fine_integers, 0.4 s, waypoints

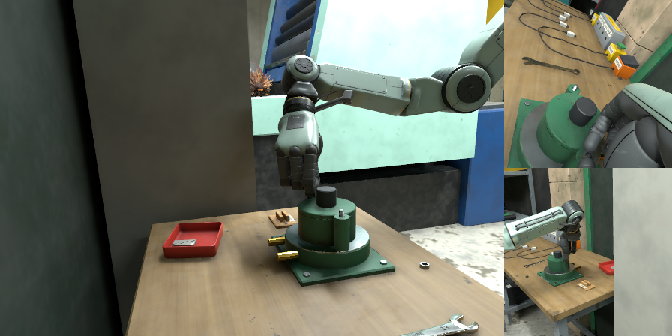R 697 38 915, -9 5 -99, 46 89 0, 3, tips 22 38 129, 25 67 132, 8 52 89, -13 48 80. Camera 896 643 1110, -14 -97 -21, -99 15 -5
69674,3766,91519,-7176,-29581,-417,261,2229,3804,12892,2505,6727,13199,797,5222,8909,-1336,4837,7951

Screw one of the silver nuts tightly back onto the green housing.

69699,3657,91479,-10831,-28467,-593,0,2331,4628,12576,2580,6074,12727,799,5228,8416,-1336,4840,7457
